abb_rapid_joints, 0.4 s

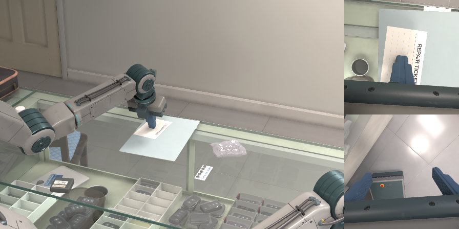R joints 48 0 68 0 -116 0, 724 -240 1031, 0 0 -100, 0 -100 0, 110. L joints 39 32 60 13 -80 29, 709 621 967, 29 29 -91, 71 -71 0, 0. Torso joints 863. Camera 120 -890 1814, 36 82 -45, 92 -39 1
T_ROB_R: MoveAbsJ [47.9,0.0,67.9,-0.1,-115.7,-0.1], vmax, fine, tool0;
T_ROB_R: g_MoveTo 110.0;
T_ROB_L: MoveAbsJ [38.8,31.6,59.5,12.9,-80.3,29.2], vmax, fine, tool0;
T_ROB_L: g_MoveTo 0.0;
Set_torso [863.3];

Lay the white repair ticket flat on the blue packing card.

T_ROB_R: MoveAbsJ [48.0,0.0,67.8,-0.1,-115.7,-0.1], vmax, fine, tool0;
T_ROB_L: MoveAbsJ [38.2,29.8,61.4,11.3,-81.6,30.6], vmax, fine, tool0;
